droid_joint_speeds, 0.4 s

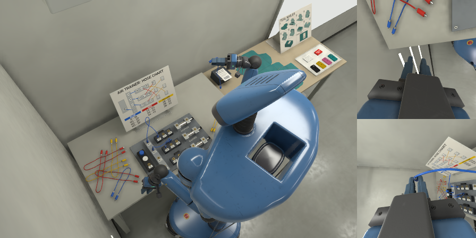R joints 62 28 135 95 -99 57, 416 -379 538, 81 57 -12, 7 -30 -95, 11. L joints 6 -28 140 -23 -98 -52, 292 324 121, 18 41 -90, -60 -68 -43, 22. Torso joints 709. Base. Camera -96 558 1586, 33 -42 -85, -75 -66 4

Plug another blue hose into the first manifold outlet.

[0.02, 0.00, -0.02, 0.02, 0.00, -0.02, 1.00, -0.04, -0.01, 0.01, -0.02, -0.01, 0.03, 0.77, 0.000, 0.020, 0.215, -0.274]
